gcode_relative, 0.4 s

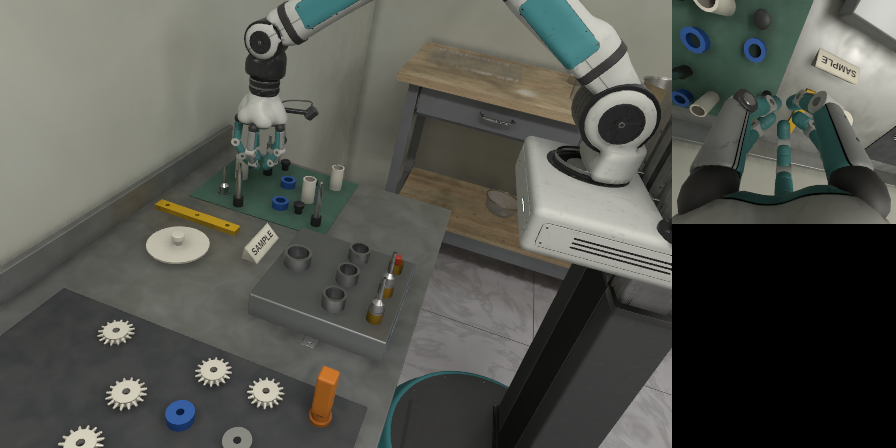R 684 22 147, 0 1 -100, 57 82 0, 21, tips 0 -18 146, 18 -6 147, 11 15 146, -12 15 146, -18 -6 147. Base. Camera 329 923 638, 15 -82 -54, -95 -27 15

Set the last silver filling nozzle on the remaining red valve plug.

G91 G1 X79.9 Y-44.1 Z-11.3 A-0.4 B-0.1 C0.5 S21.4
